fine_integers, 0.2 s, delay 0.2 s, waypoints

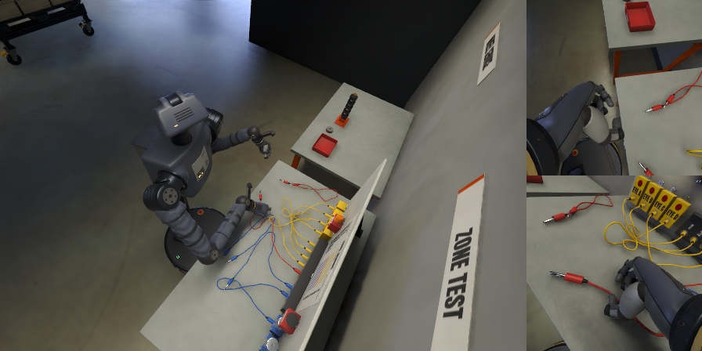R 416 90 5, -5 30 -95, 99 16 0, 16, tips 17 25 107, 17 69 108, 7 44 74, -10 40 66, -21 39 58. L 364 375 138, 44 -42 -79, -9 -90 43, 14, tips 17 -27 107, 17 -67 108, 6 -44 74, -10 -40 66, -21 -39 59. Base. Camera 482 -579 1311, -8 57 -82, 95 29 11
41564,9036,518,-18793,-22006,-2843,1581,1681,2547,10688,1723,6870,10769,663,4386,7384,-989,4004,6587,-2121,3926,5843,36414,37466,13834,26084,239,6405,1379,1714,-2665,10677,1734,-6715,10757,618,-4372,7405,-993,-4004,6590,-2103,-3915,5942,0,0,0

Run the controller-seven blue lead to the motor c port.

41603,9037,2411,-18748,-21966,-2999,1570,1676,2566,10686,1675,6892,10773,666,4372,7355,-998,4021,6517,-2121,3932,5917,36380,37458,13842,26086,239,6406,1373,1705,-2629,10607,1731,-6685,10817,617,-4380,7423,-999,-4048,6580,-2143,-3915,5878,33,0,9
